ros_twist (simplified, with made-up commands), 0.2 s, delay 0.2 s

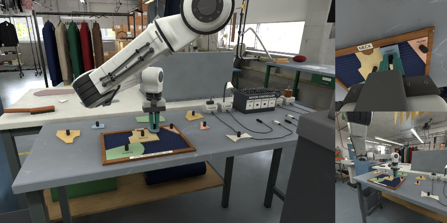R 727 8 898, 0 0 -100, -10 -99 0, 13. Base. Camera -170 281 1295, 88 -33 -33, -35 -94 1

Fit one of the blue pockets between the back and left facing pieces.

twist: {linear: {x: 0.001, y: 0.000, z: -0.021}, angular: {x: 0.00, y: 0.00, z: 0.00}}
gripper: {position: 0.000}
cmd_vel: {linear: {x: 0.000, y: 0.000}, angular: {z: 0.00}}
